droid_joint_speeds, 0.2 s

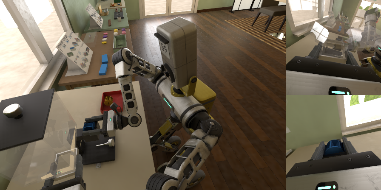R joints 136 -6 -124 109 -130 96 131, 508 -9 184, 96 -27 1, -27 -96 0, 58. L joints 92 25 -43 30 -48 103 -68, 572 165 250, -10 -98 -17, -100 10 0, 66. Torso joints 224. Base. Camera 399 444 700, -25 -69 -68, -92 39 -7

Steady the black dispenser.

[0.03, -0.01, 0.05, 0.04, 0.04, 0.05, 0.00, 0.39, -0.01, 0.01, 0.00, 0.03, 0.00, -0.01, 0.01, 0.49, 0.000, 0.000, 0.000, 0.00]
